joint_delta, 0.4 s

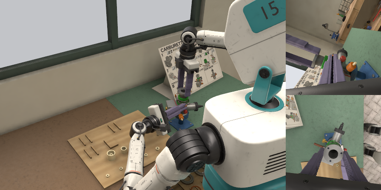R joints 107 6 -102 60 -70 90 -37, 544 -24 197, 0 0 -100, -100 0 0, 57. L joints 15 24 -23 99 -74 47 -132, 499 0 140, 33 -95 0, -48 -16 -86, 3. Torso joints 389. Base. Camera -437 557 914, 78 -30 -55, -36 -93 1

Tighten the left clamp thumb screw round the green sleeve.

R500500500499499499500490 L501474526483484535205515 B500500500
